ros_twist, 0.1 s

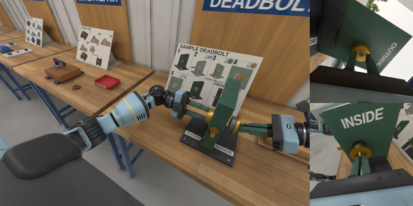R 565 -70 141, 2 91 -41, 100 -2 0, 6. L 566 63 141, -2 -100 0, 22 0 97, 28. Base. Camera 172 44 491, 65 39 -65, 52 -86 0

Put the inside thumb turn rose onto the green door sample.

right_twist: {linear: {x: 0.000, y: 0.017, z: -0.011}, angular: {x: 0.00, y: 0.00, z: 0.00}}
right_gripper: {position: 0.001}
left_twist: {linear: {x: 0.000, y: 0.000, z: 0.000}, angular: {x: 0.00, y: 0.00, z: 0.00}}
left_gripper: {position: 0.028}
cmd_vel: {linear: {x: 0.000, y: 0.000}, angular: {z: 0.00}}
